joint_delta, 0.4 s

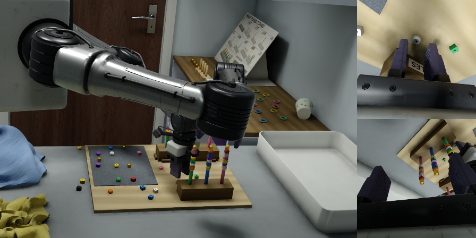R joints 84 45 -93 110 83 -84 20, 492 -199 247, 1 0 -100, -70 71 0, 94. L joints 60 9 -92 82 61 -80 6, 467 -42 58, 0 0 -100, 94 33 0, 28. Torso joints 409. Base. Camera -179 -1295 831, 41 82 -39, 91 -40 11

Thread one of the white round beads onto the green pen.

L476490491460483529482500
